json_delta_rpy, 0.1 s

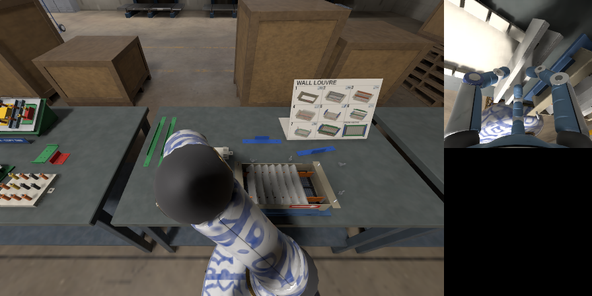R 373 183 910, 0 -19 -98, -1 -98 19, 32, tips 0 -25 146, 21 12 146, -21 12 146. Base. Head 0 49. Camera 18 151 1546, 66 0 -75, 0 -100 0

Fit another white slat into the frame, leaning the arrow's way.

{"arm": {"position": {"x": 0.2, "y": 0.6, "z": -5.7}}}
